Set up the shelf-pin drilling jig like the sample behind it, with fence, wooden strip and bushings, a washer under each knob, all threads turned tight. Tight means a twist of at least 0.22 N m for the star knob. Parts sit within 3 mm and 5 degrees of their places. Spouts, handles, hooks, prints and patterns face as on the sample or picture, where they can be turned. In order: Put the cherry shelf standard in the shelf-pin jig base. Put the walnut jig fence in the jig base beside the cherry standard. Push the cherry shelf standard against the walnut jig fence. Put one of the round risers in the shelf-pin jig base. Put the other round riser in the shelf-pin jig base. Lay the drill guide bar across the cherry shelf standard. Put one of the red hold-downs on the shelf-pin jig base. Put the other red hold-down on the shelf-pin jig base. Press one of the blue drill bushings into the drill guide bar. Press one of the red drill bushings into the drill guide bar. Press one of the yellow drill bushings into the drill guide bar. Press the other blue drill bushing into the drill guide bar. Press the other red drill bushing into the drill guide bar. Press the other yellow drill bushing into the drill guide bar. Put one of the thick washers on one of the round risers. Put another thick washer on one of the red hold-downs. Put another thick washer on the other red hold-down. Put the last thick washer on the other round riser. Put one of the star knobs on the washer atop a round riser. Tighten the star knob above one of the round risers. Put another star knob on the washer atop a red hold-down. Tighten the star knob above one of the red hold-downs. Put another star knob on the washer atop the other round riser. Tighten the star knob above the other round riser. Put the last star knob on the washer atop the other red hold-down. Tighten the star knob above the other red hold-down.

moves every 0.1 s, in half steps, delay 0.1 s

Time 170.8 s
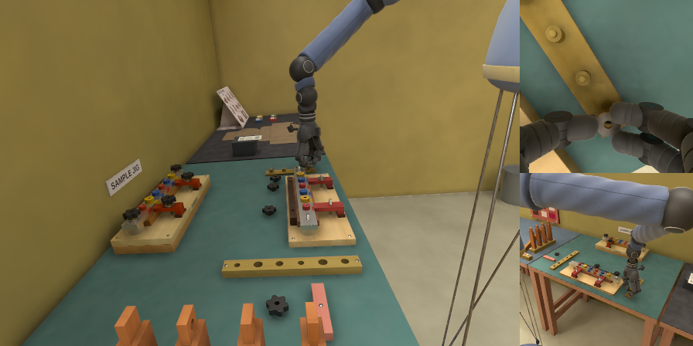C521 R538595519499600502562499578011t500481658i515512660m485516660e614449568

R500460442
R498462416i500497499
R499468404e450500486
R500476400500502500500e444500484
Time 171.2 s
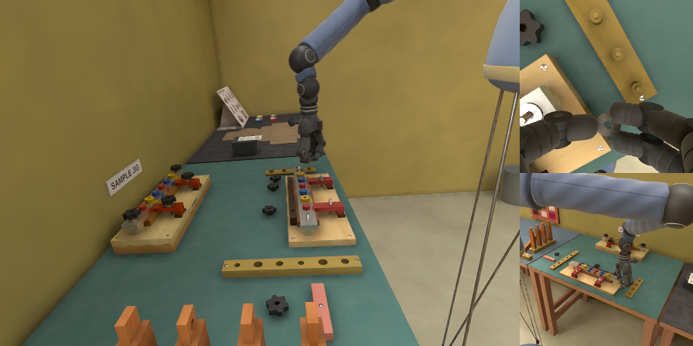C521 R538588504499600502562499578011t500481658i515512660m485516660e607448566

R502482394e433502478
R502484394e429506474
R501486396e424508468
R501488396
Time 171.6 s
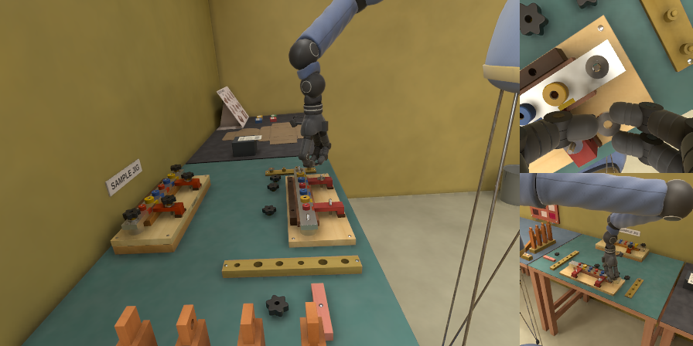C521 R538585482499600502563499578011t500481658i515512660m485516660e590449560

R499490396
R500494394
R499494396e413516445
R499496396e410512438
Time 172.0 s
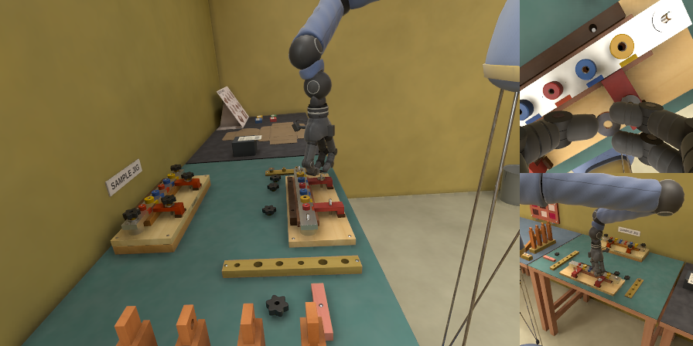C521 R538584462499600502563499578011t500481659i515512660m485516660e576452553

R499498396
R501502396
R503506399
R502508407e431520432
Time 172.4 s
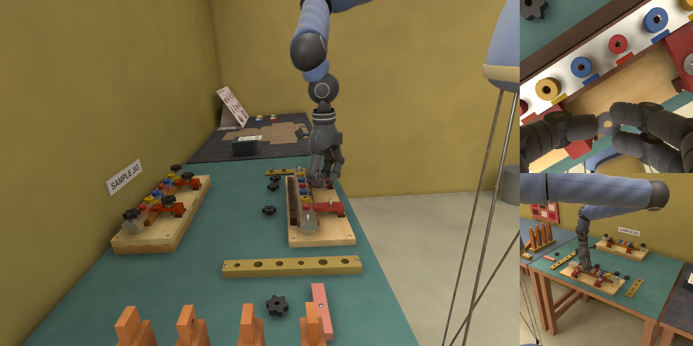C521 R537585437499600502563499578011t500481659i515512660m485516660e551457533

R500512430e449516446
R501514456e476522468
R503508480e495516490
R502500494
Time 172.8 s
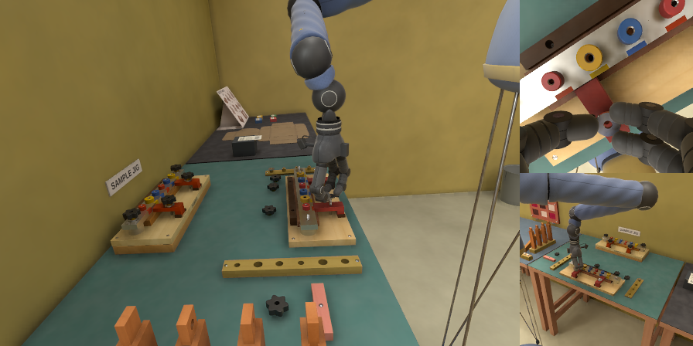C521 R537587426500600502563499578011t500481659i515512660m485516660e543460524

hold
R501498498
hold
hold
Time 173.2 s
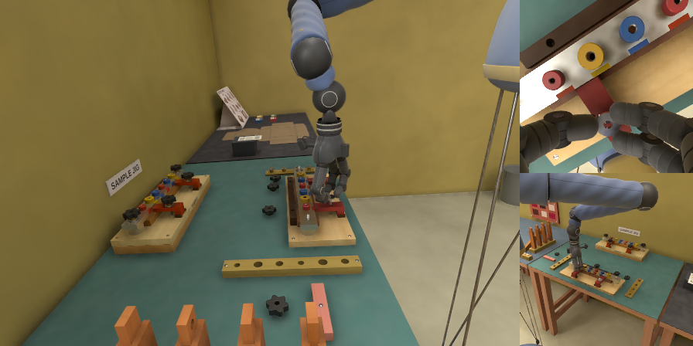C521 R537588426499600501563499578011t500481659i515512660m485516660e542460524

hold
R503500499497500501500
hold
R503500499497500503500
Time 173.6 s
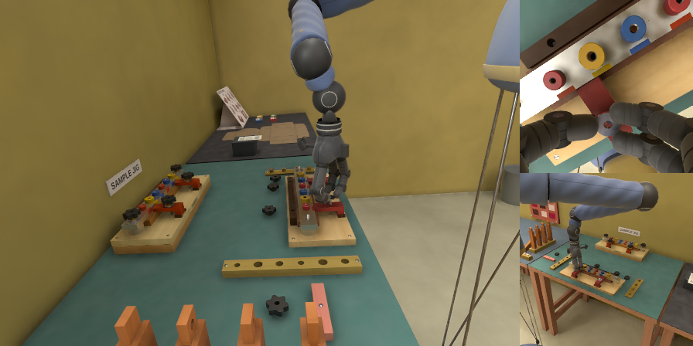C521 R537588426499600500563500578011t500481659i515512660m485516660e543461525

R501504496
R501508496
R501508498
R503508499
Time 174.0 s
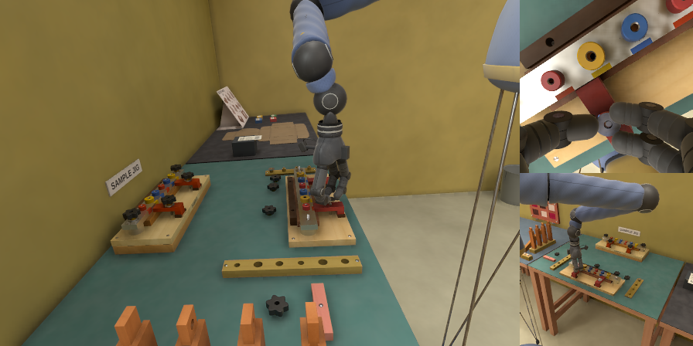C521 R537590426498600499563502578011t500481658i515512660m485516660e545462526

R503508499
R503508499
R501508498
R501508496
